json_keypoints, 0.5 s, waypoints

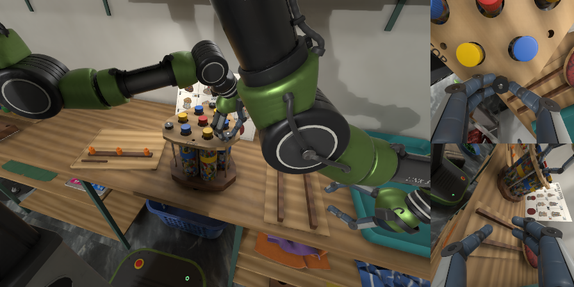R 231 -566 177, 41 74 -54, 63 19 75, 32, tips 0 -25 145, 12 24 147, -12 24 147. L 356 -268 237, -1 1 -100, 73 -68 -1, 19, tips 0 18 143, 12 -19 146, -12 -17 145. Base. Camera -124 -343 604, 74 18 -64, 24 -97 0
{"right": {"points": [182.1, -655.1, 241.7, 214.8, -571.4, 158.0, 247.6, -561.5, 196.8], "thumb": [0.0, -24.9, 145.4], "index": [11.5, 24.3, 146.8], "middle": [-11.5, 23.7, 147.0]}, "left": {"points": [357.5, -268.5, 356.9, 370.4, -280.9, 236.7, 341.9, -254.5, 237.2], "thumb": [0.0, 17.7, 143.3], "index": [11.5, -19.3, 145.5], "middle": [-11.5, -17.3, 145.1]}, "base": [0.0, 0.0, 0.000]}

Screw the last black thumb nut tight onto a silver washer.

{"right": {"points": [182.1, -654.4, 241.9, 215.0, -570.6, 158.5, 247.5, -560.8, 197.0], "thumb": [0.0, -24.5, 145.6], "index": [11.5, 24.5, 146.7], "middle": [-11.5, 23.6, 147.0]}, "left": {"points": [358.2, -265.0, 357.8, 380.4, -269.2, 237.7, 335.1, -261.4, 237.8], "thumb": [0.0, 20.6, 143.6], "index": [11.5, -22.2, 145.6], "middle": [-11.5, -20.7, 145.3]}, "base": [0.0, 0.2, 0.001]}
